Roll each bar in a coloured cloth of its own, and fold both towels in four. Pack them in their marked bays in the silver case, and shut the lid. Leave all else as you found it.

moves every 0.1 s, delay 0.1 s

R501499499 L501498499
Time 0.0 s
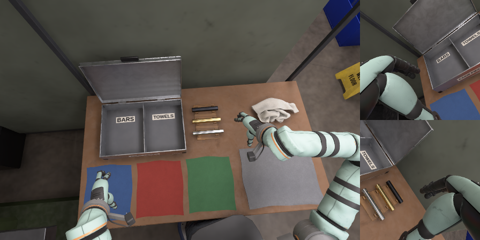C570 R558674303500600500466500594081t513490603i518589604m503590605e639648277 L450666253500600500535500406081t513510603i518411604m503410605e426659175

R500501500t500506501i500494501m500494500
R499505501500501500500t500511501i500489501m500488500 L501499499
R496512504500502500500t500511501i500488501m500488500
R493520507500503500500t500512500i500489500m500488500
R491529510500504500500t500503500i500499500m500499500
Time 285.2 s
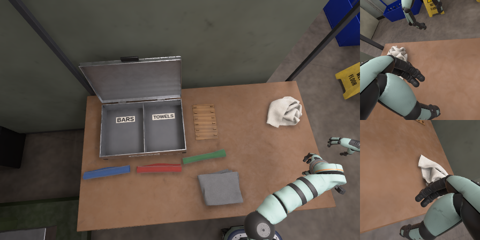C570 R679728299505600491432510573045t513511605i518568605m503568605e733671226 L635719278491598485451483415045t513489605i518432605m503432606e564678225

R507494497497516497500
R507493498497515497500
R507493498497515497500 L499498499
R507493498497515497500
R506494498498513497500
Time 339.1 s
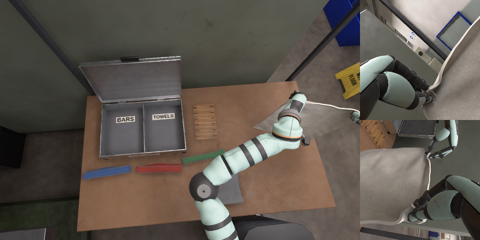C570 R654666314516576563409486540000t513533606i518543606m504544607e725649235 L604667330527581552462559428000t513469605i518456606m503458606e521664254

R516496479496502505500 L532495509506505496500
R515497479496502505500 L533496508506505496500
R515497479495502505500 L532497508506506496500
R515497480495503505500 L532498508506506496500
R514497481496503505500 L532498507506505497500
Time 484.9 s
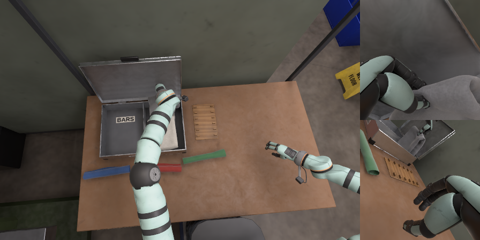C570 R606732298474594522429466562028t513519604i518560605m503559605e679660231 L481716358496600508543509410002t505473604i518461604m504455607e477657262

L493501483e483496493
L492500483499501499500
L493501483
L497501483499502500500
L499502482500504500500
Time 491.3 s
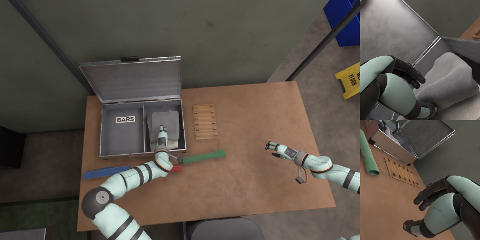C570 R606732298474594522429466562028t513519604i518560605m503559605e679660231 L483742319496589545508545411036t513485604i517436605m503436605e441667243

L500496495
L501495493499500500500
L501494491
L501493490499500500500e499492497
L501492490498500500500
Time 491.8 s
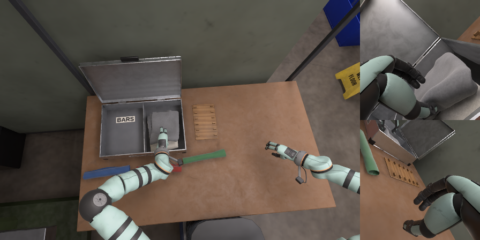C570 R606732298474594522429466562028t513519604i518560605m503559605e679660231 L484740316496590544508544411036t513485604i517436605m503436605e440666241

L501491490498500500500
L502490489497500499500
L502487489495500499500
L504484488494500500500
L505483488493500500500
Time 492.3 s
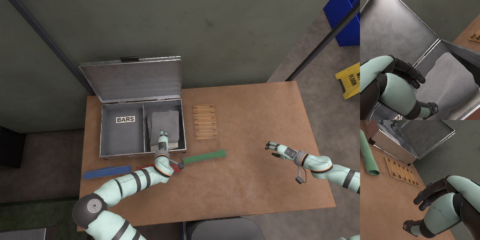C570 R606732298474594522429466562028t513519604i518560605m503559605e679660231 L485735311496592538509538408036t513485604i517437605m503436605e439661238

L504484489493500499500
L504486490494500499500
L503489493496500500500e503487497
L502493496497500500500
hold
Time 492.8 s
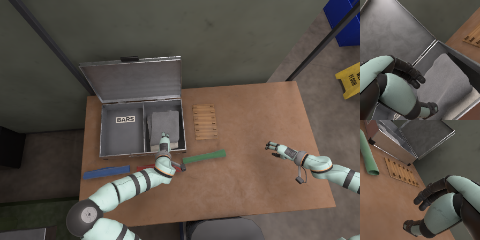C570 R606732298474594522429466561028t513519604i518560605m503559605e679660231 L487728305497596528509529405036t513485604i517437605m503436605e439653234

hold
hold
L503499497t500506500i500494500m500494500
L508499496499500500500
L515500495497499500500
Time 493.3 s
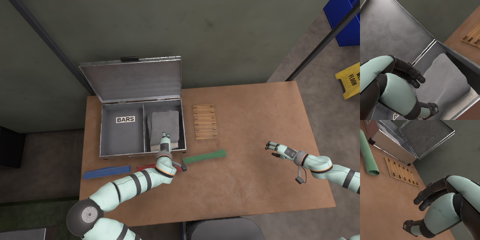C570 R606732298474594522429466562028t513519604i518560605m503559605e679660231 L488728305497596527509527404041t512487604i517434605m503434605e440652235

L523502494496499499500
L529503492496498499500
L532503490496498500500e526495523
L534503490495498499500e528492522
L534503490495498499500
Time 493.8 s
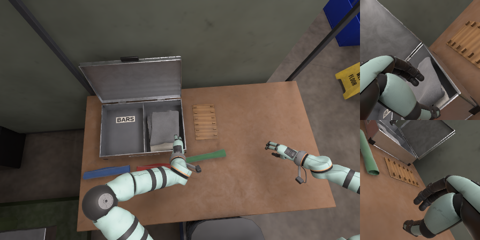C570 R606732298474594522429466562028t513519604i518560605m503559605e679660231 L503730301497598520512520403048t512491604i517431605m503430605e449650244

L533503490495499499500
L533504491494499499500
L531506491495498499500
L529509492496498499500
L525516494497498500500
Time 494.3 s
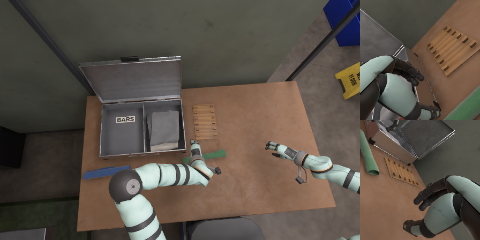C570 R606732298474594522429466562028t513519604i518560605m503559605e679660231 L520733297498599511515511402048t512491604i517431605m503430605e465649254

L521523496498498500500e530516517
L518526497499498499500e525518515
L514524497
L507520497
L502515498
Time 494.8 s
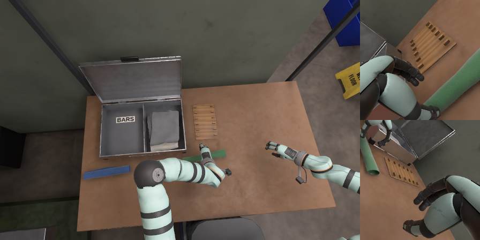C570 R606732298474594522429466562028t513519604i518560605m503559605e679660231 L532747295498600507519507402048t513491604i517431605m503430605e480656263

L500513499
L499512499
L499511499
L499509499
L499506499
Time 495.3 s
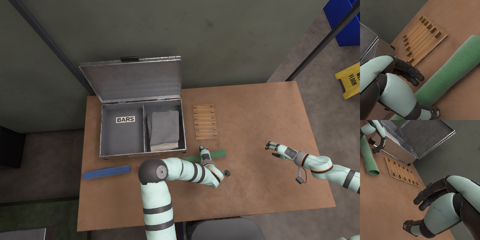C570 R606732298474594522429466562028t513519604i518560605m503559605e679660231 L533755295498600507519507402048t513491604i517431605m503430605e481663265

L499503499
L499501498500499500500
hold
L499499499
hold
Lt500497500i500503500m500502500
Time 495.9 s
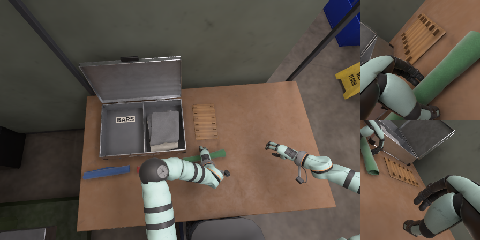C570 R606732298474594522429466562028t513519604i518560605m503559605e679660231 L533756295498600507520507402047t512490604i517431605m503430605e482665265

Lt500491500i500508500m500508500
Lt500487500i500512500m500512500
Li500512500m500512500
hold
Lt501496499i500503499m500501500
Lt501487497i500508498m500503499
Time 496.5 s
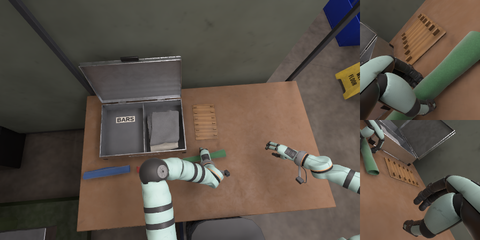C570 R606732298474594522429466562028t513519604i518560605m503559605e679660231 L533756295498600507520507402023t513479604i517443605m503443605e482665265

Lt502479493i500513496m500506498
Li500514496m500507498
Lt502480493
hold
L500499499m500507498
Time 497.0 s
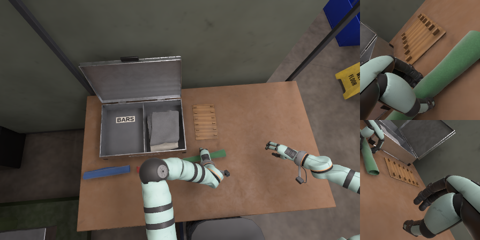C570 R606732298474594522429466562028t513519604i518560605m503559605e679660231 L532757295498600507520507402021t513477604i518444605m503443605e482665265

Li499515496
Lt502480494m500508498
L499499499t502480493
Lt502479493
Li499515495m501508497
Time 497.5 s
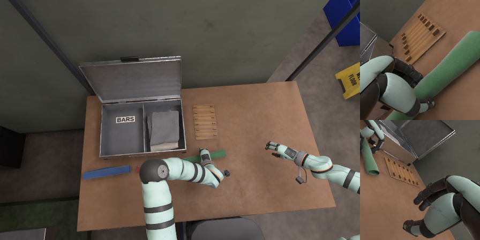C570 R606732298474594522429466562028t513519604i518560605m503559605e679660231 L533757295498600507520507402021t513477604i518444605m503444605e482665265

hold
hold
hold
hold
hold
